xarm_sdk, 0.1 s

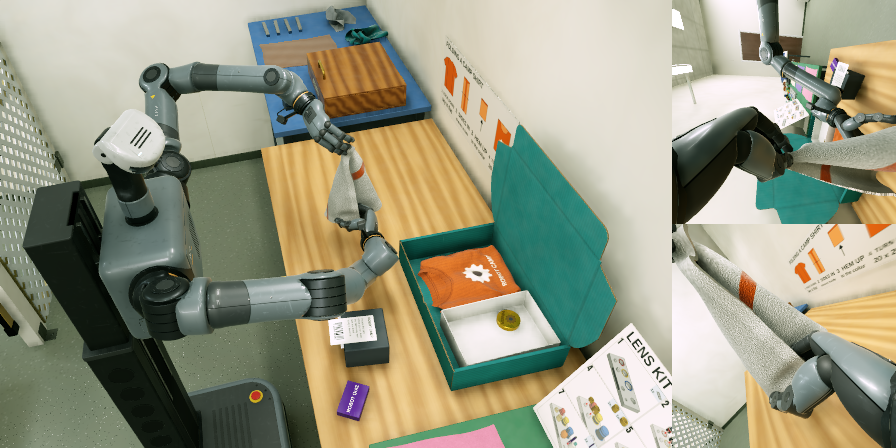R 523 193 151, -63 73 -26, 76 65 -1, 32, tips 17 23 123, 26 71 125, 6 71 124, -15 72 121. L 539 221 368, 72 -26 -64, 19 97 -18, 0, tips 18 -43 121, 25 -58 125, 6 -57 124, -13 -52 121. Base. Camera 296 -936 1214, 13 71 -69, 97 -23 -6
right.set_servo_cartesian([523.0, 193.5, 150.5, -177.4, -75.0, 128.0])
right.set_gripper_position(284)
right.move_thumb(17.0, 22.6, 123.2)
right.move_index(25.7, 71.2, 124.8)
right.move_middle(5.6, 71.2, 124.4)
right.move_ring(-14.8, 71.7, 120.9)
left.set_servo_cartesian([539.0, 221.3, 368.0, -164.8, 48.2, -179.4])
left.set_gripper_position(0)
left.move_thumb(18.3, -43.4, 121.4)
left.move_index(24.5, -58.5, 124.7)
left.move_middle(5.6, -56.9, 124.0)
left.move_ring(-13.0, -51.8, 120.7)
base.move(0.0, 0.0, 0.0)

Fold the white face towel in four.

right.set_servo_cartesian([527.9, 189.7, 151.4, -177.4, -75.0, 128.0])
right.set_gripper_position(263)
right.move_thumb(17.0, 22.9, 123.4)
right.move_index(25.7, 69.2, 124.8)
right.move_middle(5.6, 69.2, 124.4)
right.move_ring(-14.8, 69.7, 120.9)
left.set_servo_cartesian([539.2, 221.1, 368.1, -164.7, 48.2, -179.3])
left.set_gripper_position(4)
left.move_thumb(20.5, -65.8, 109.4)
left.move_index(23.6, -40.6, 117.4)
left.move_middle(5.6, -49.8, 120.2)
left.move_ring(-13.1, -51.8, 120.7)
